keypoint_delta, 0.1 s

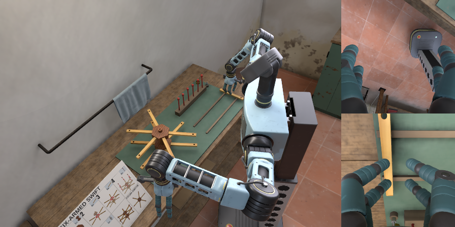R 266 1324 1411, 0 100 -1, -63 -1 -78, 22, tips 19 -20 131, 19 19 131, -19 19 131, -19 -19 131. L -115 921 448, 0 100 0, 17 0 99, 112, tips 19 66 131, 19 -66 131, -19 -66 131, -19 66 131. Base. Camera 1404, -8 73 68, 99 11 0

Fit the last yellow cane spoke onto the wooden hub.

R512518513503499505496500499t500500500i500500500m500500500r500500500 L500500500
